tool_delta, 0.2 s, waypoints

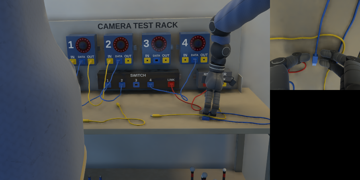R 287 489 1212, -15 99 -1, -14 -3 -99, 26, tips 0 -25 159, 15 24 160, -15 24 160. Camera 1294, -1 30 95, 100 3 0

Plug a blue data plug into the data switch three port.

R495500501500500500501t500500500i500500501m500500500
